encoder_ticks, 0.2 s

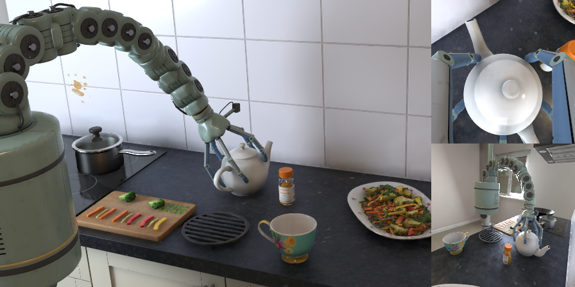R joints 26 30 4 12 135 -9 27, 542 -463 71, 13 -48 -87, -88 34 -32, 140, tips 0 -74 192, 69 -23 191, 44 61 192, -46 64 192, -72 -24 191. Torso joints 424. Camera -1374 -779 918, 91 19 -37, 17 -98 -8
2348,2386,2098,2183,3584,1946,2360,140,0,-74,192,69,-23,191,44,61,192,-46,64,192,-72,-24,191,424

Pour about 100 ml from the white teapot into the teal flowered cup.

2348,2386,2098,2183,3584,1946,2360,139,0,-72,192,71,-23,192,44,62,192,-46,64,192,-72,-23,191,424
